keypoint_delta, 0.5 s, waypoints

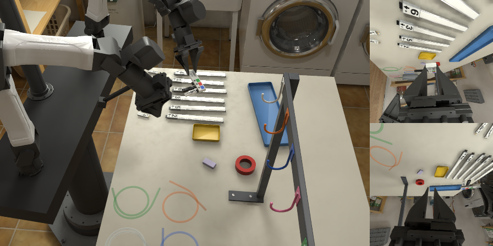R -80 770 716, 56 82 9, 0 -10 99, 14. L 19 831 960, 31 75 -59, 91 -6 40, 23. Camera 961, 0 75 66, 100 0 0

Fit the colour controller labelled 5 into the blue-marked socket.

R503500493500500498500500498 L624519528504494498525492500
